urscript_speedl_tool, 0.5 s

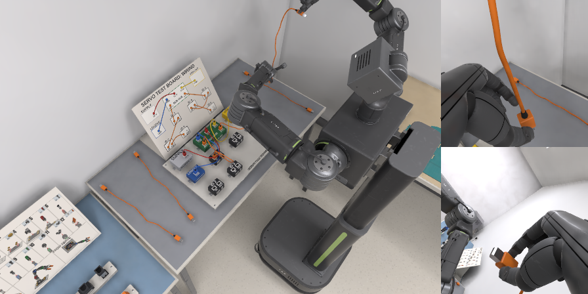R 277 679 1022, -58 74 -34, -43 -63 -65, 5, tips 12 26 104, 13 50 106, 6 38 53, -8 36 47, -18 35 42. L 204 1044 1064, 40 90 17, 41 -1 -91, 19, tips 13 -18 105, 13 -61 105, 5 -36 63, -8 -34 56, -18 -33 50. Base. Camera 2067, -1 84 55, 100 2 0

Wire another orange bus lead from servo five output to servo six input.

speedl(in_tool([0.000, 0.000, 0.000, 0.00, 0.00, 0.00]), a=5) # right
rq_move(255) # right
set_thumb([0.000, 0.000, 0.000]) # right
set_index([0.000, 0.000, 0.000]) # right
set_middle([0.000, 0.000, 0.000]) # right
set_ring([0.000, 0.000, 0.000]) # right
set_little([0.000, 0.000, 0.000]) # right
speedl(in_tool([0.004, 0.000, 0.003, -0.01, 0.00, 0.00]), a=5) # left
rq_move(196) # left
set_thumb([0.000, 0.000, 0.000]) # left
set_index([0.000, 0.000, 0.000]) # left
set_middle([0.000, 0.000, 0.000]) # left
set_ring([0.000, 0.000, 0.000]) # left
set_little([0.000, 0.000, 0.000]) # left
set_base([0.000, 0.000, 0.000])
